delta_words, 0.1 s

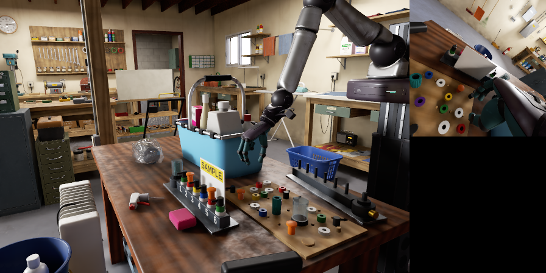R 167 305 936, 0 100 0, -96 0 -26, 35, tips 15 22 124, 24 72 125, 6 72 125, -10 40 66, -21 39 59. Base. Camera 435, -1 22 97, 100 3 0

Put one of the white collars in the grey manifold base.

R down 6 open 2t500499500i500500500m500501500l499500499 B500500500
